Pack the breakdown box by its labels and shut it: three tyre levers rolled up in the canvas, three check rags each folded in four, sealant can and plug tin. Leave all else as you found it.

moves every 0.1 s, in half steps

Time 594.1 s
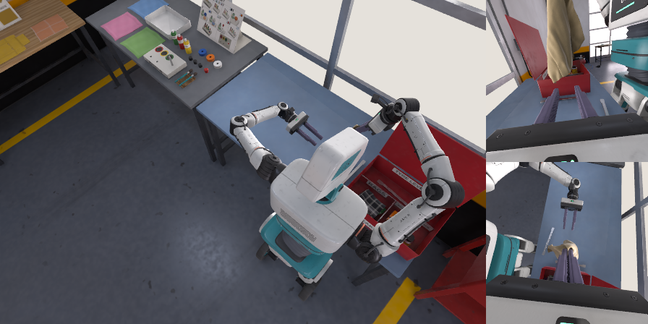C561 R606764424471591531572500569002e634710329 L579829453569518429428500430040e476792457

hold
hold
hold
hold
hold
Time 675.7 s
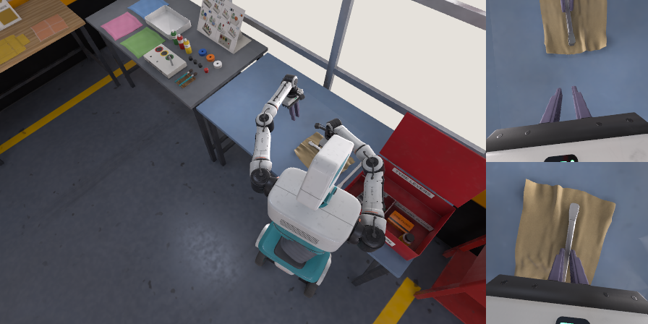C561 R594872460500600500572500570014e622788392 L556855514516597483428500431025e509791459

hold
hold
hold
R500504500
hold
hold
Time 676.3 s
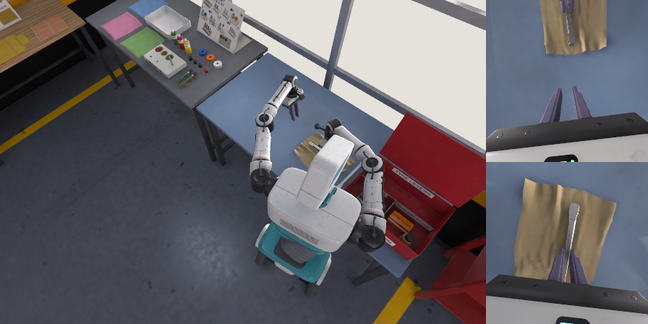C561 R594872460500600500572500570014e622788392 L555855513516597483428500431025e509791459

hold
R500504500500500500512
hold
hold
hold
hold
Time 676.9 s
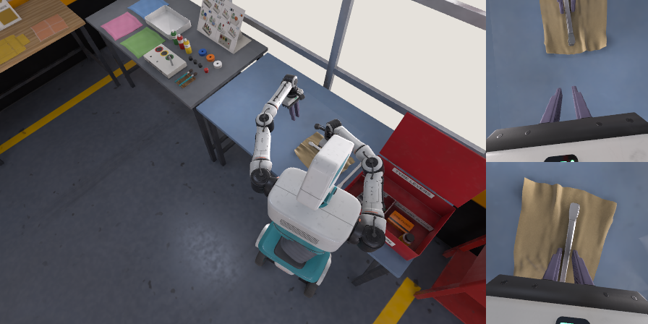C561 R594873460500600500572500570026e622788392 L555855513516597483428500431025e509791459

hold
R500480500
R502462500500498500500
R510454492500486500500
R517458479498474500500e530464489
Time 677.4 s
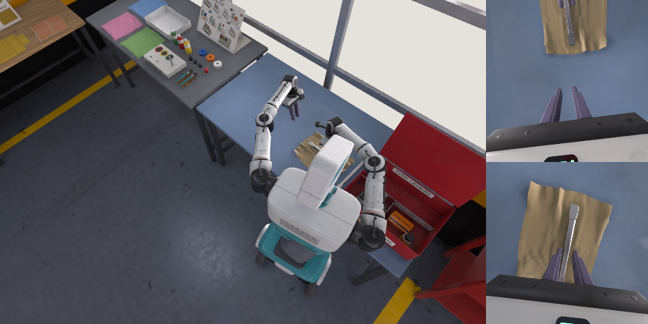C561 R595867460501600500570500571026e624784391 L555855513516597483428500431025e509791459

R523472475498466502500e536468487
R525486473498462502500e538480487
R525490473498462500500e538490485
R525492473498462500500e534492487
R525492473496462500500
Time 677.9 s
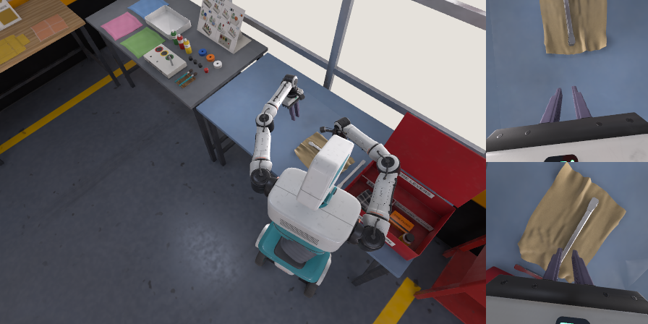C561 R602861452500600499539501592026e634778387 L555855513516597482428500431025e509791459

R525492475498462500500
R525492475498464500500
R525492473498464502500
R525492473496462502500
R525494473496462500500
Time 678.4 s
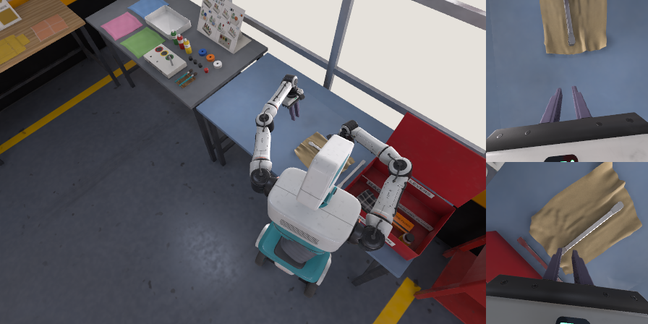C561 R609859445500600497504503600026e643776382 L556855513516597483428500431025e509791459

R525496471498462500500
R527500471498462500500
R529504471498464498500
R527506469496464498500
R529504469496462498500
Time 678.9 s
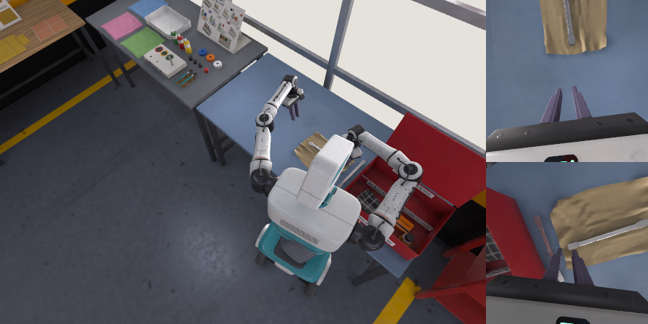C561 R615859438502600496472504596026e651776376 L556855513516597482428500431025e509791459

R529504469498462500500
R529504471498464500500
R527506471498464498500
R525516473496466498500
R523526477498472500500
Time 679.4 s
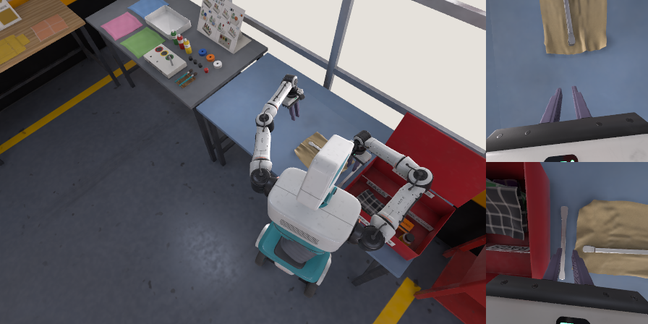C561 R624861429505600495438507578026e658776369 L555855513516597483428500431025e509791459

R513534484498484500500
R506534492
R502520500
R500506500
hold
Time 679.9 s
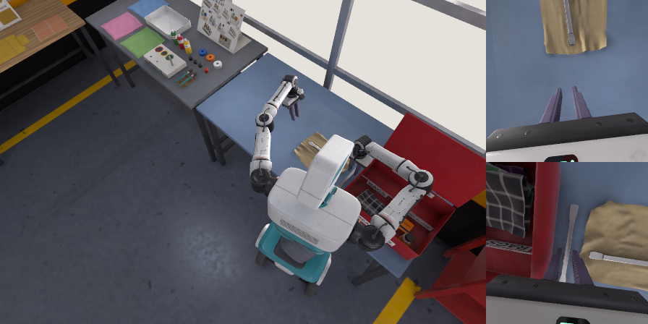C561 R626867427505600495432507573026e660780368 L555855514516597483428500431025e509791459

R500500500
R500502502
R500514500
R500528500e498506502
R502534500500498500500
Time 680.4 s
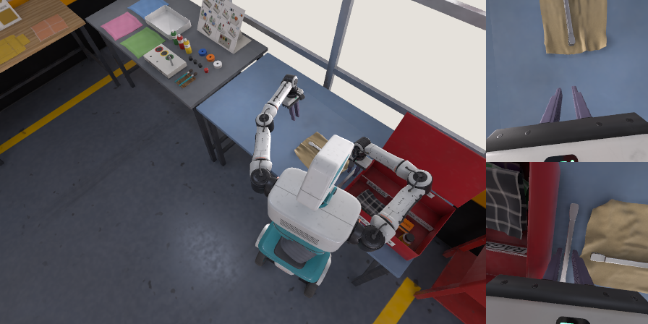C561 R626872426505600495432507573026e660781369 L556855513516597483428500431025e509791459

R500530500
R500520500
hold
R500502500
hold
R500502500500500500475
hold
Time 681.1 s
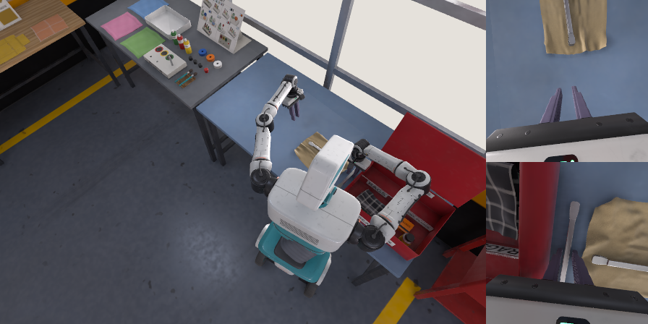C561 R626875426505600495432507573025e659783370 L555855513516597483428500431025e509791459

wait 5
R500502500
hold
hold
hold
hold
R500486500
R496466502500502500500
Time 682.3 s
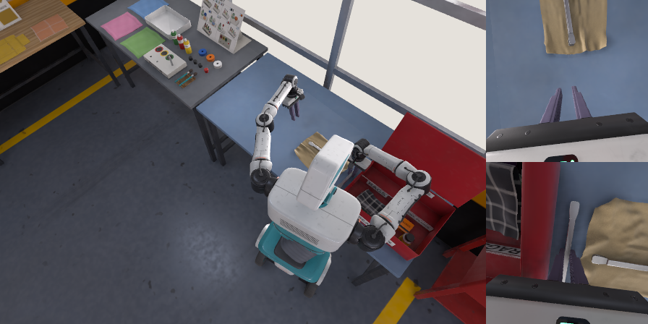C561 R626873427505600495432507573014e659782369 L556855514516597483428500431025e509791459

R490446510502506500500
R483440519502510500500
R471450531502520502500
R461468541502532502500
R457480545502536502500
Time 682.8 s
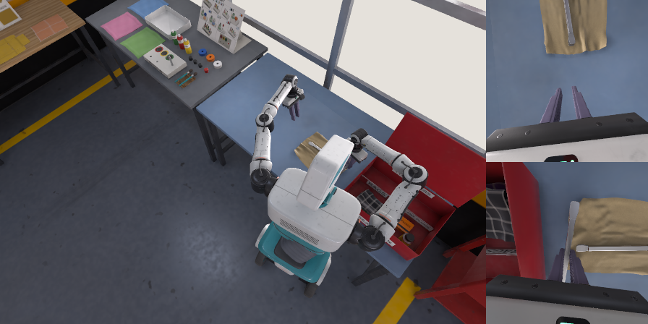C561 R618861434503600495447506585014e655777373 L556855513516597483428500431025e509791459

R459486543502536502500
R465490537504534502500
R471494531504534500500
R477496525504536500500
R479498523502536500500
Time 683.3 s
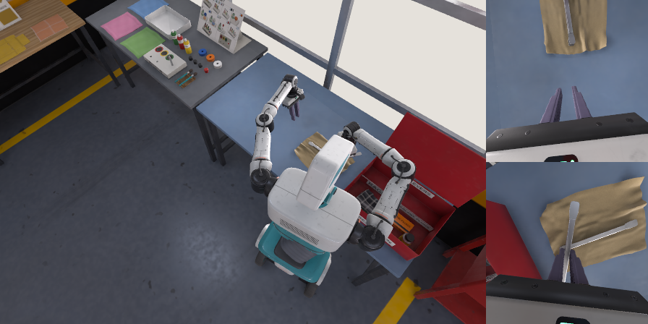C561 R610859443501600497479503598014e646777380 L556855514516597483428500431025e509791459

R481500523502536500500
R481500521502536500500
R481500521502534500500
R479498521502534500500
R479498521502536500500e472496515
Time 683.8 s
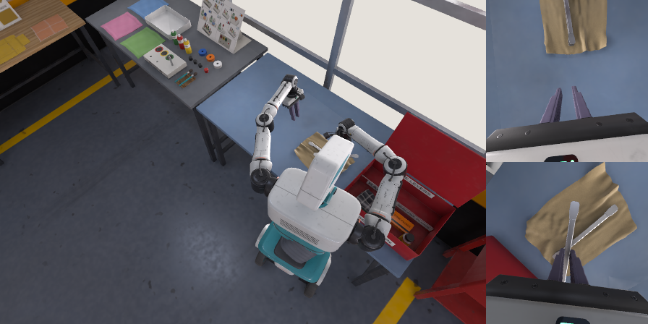C561 R604859449500600498513502599014e639778385 L556855514516597483428500431025e509791459

R479500521504536500500e474494513
R481498523504534500500
R481498521502534500500
R481500521502536500500
R481502521502536500500
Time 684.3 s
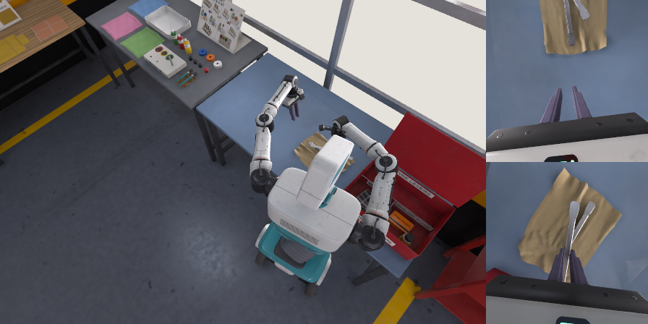C561 R599859454500600500543500590014e631778388 L556855513516597483428500431025e509791459

R481504521502534500500
R483508519500534500500
R483512517500532500500
R486516512502528500500
R492522508502518500500
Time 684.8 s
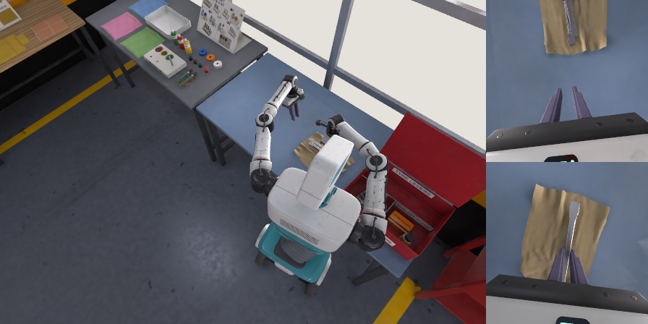C561 R595863459500600500570500571014e624782391 L555855514516597483428500431025e509791459

R496526504500508500500
R498516502
hold
R500498500500500500500
hold
R498502500
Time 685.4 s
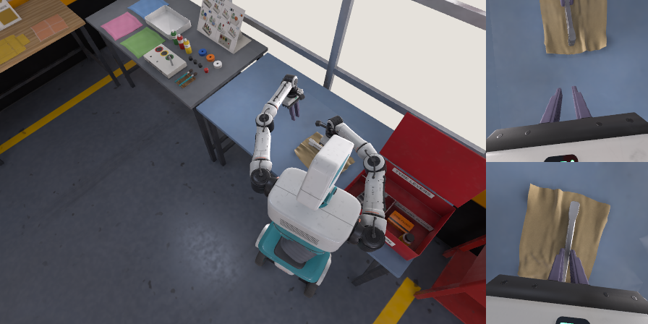C561 R594866460500600500572500570014e622784392 L556855514516597483428500431025e509791459

R498508500
R500516500
R500520500
R500518500
R502510500
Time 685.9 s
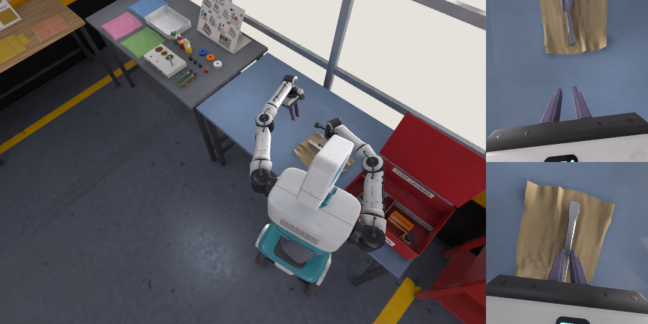C561 R594870460500600500572500570014e622787392 L555855513516597483428500431025e509791459

hold
hold
hold
hold
R498504498500502500516
hold
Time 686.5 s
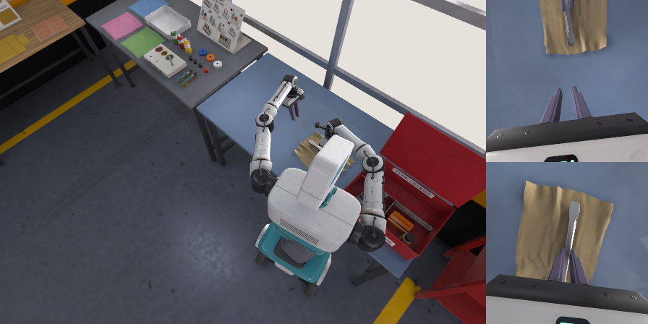C561 R594870460500600500572500569015e622787392 L555855513516597483428500431025e509791459

hold
hold
hold
hold
R500488500 L514502494502500500504
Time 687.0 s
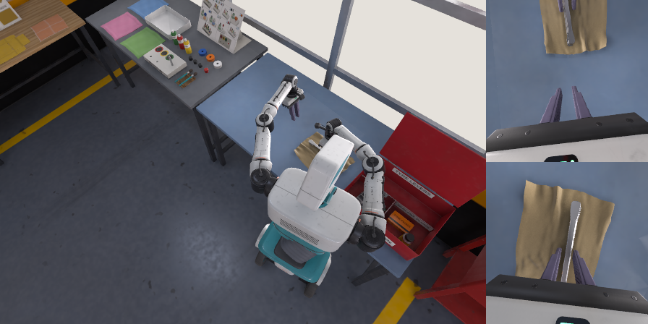C561 R594870460500600500572500569030e622787392 L556855513516597483428500431025e509791459

R502476500 L528502485504500502500
R510466498 L539504477506500506500
R518462495 L551504470506500508500
R530470493 L555504468506500508500
R542484491 L553506468506500506500e516492499
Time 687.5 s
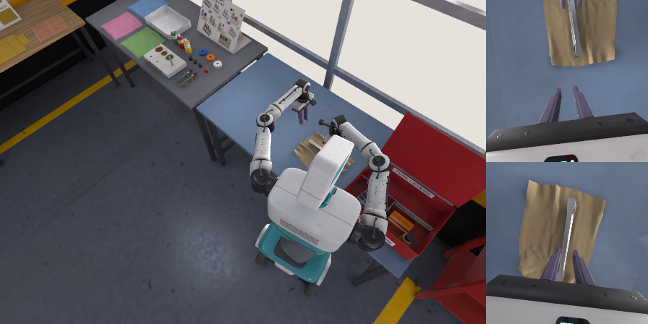C561 R599862459500600500572499569030e626782390 L568856506510599489428500431029e509792459

R548492490 L553508466506500506500
R548494490 L553508464506500506500
R548496490 L553510466506500506500
R548498490 L551512466506500506500
R548506492 L549514464506500506500
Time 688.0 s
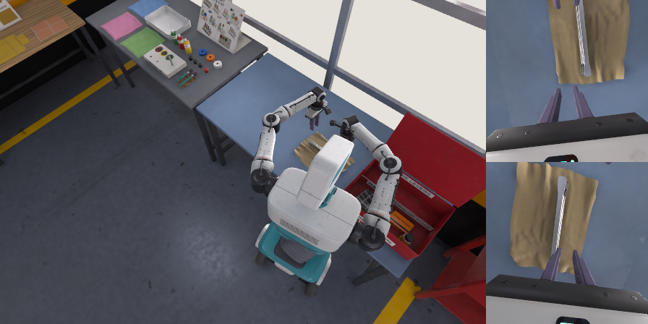C561 R611861456500600500572500569030e636780386 L581859497505600494428500431029e516791458

R546514496 L547518466506500506500
R540520499 L541526471506500506500
R532522501 L533530475506500504500
R524522503 L525528481504500502500
R516516501 L516522487502500502500
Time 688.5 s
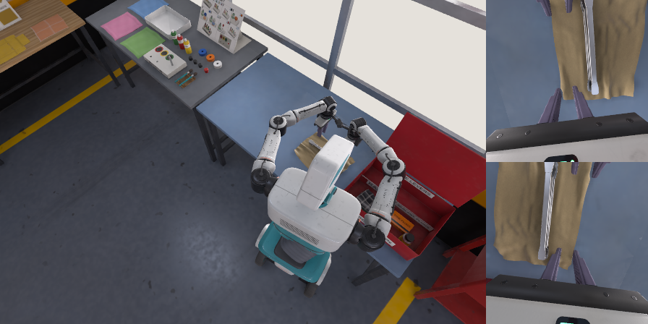C561 R622867456500600500572500569030e640783385 L592866489500600500428500431029e524794456

R508508502 L508512494
hold
R500500500 L500500500
hold
R502504500 L500502500
R502516502 L502516502
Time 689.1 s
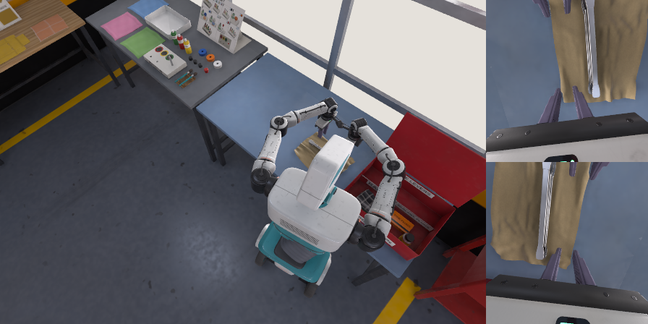C561 R622867456500600500572500569030e640784385 L592867489500600500428500431029e525795456

R502532504 L504532506
R502540504 L504540504
R504536502 L502538502
R502522502 L502522502
hold
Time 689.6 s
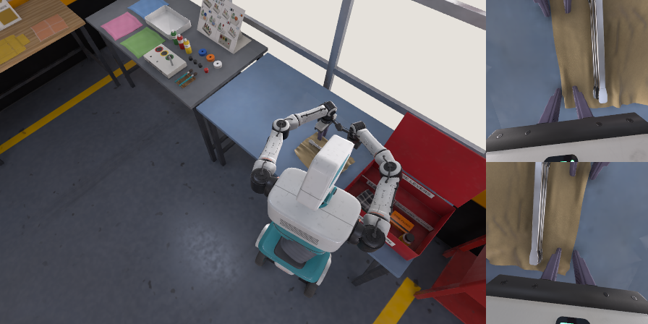C561 R623875457500600500572500569030e639789386 L593875490500600500428500431030e528799455

hold
R498508498500500500490 L498506498500500500490e498494504
R494508494500500500490 L494506494500500500490
R492508492500500500490 L492506494500500500490
R494508494500500498490 L492506494
